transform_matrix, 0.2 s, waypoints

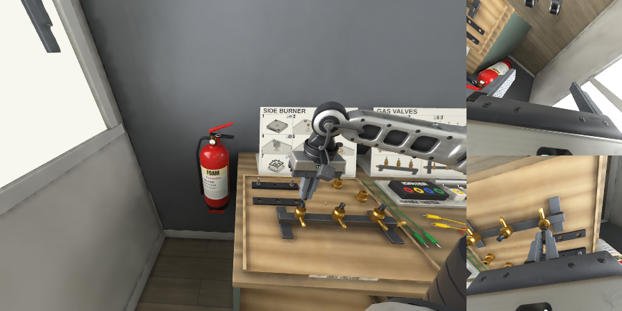R 312 -373 141, 0 0 -100, 52 85 0, 7. L 455 101 476, 0 0 -100, 0 100 0, 110. Base. Head -29 32. Camera 119 -43 463, 75 -41 -52, -48 -88 0
right matrix: -0.853 0.521 0.001 0.312 0.521 0.853 -0.002 -0.373 -0.002 -0.002 -1.000 0.141; gripper: 0.007
left matrix: -1.000 -0.001 0.001 0.455 -0.001 1.000 -0.001 0.101 -0.001 -0.001 -1.000 0.476; gripper: 0.110
base: 0.000 0.000 0.000
head: -0.501 0.551

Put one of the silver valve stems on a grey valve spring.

right matrix: -0.857 0.515 0.001 0.312 0.515 0.857 -0.005 -0.373 -0.003 -0.004 -1.000 0.130
left matrix: -1.000 -0.001 0.001 0.455 -0.001 1.000 -0.001 0.101 -0.001 -0.001 -1.000 0.477
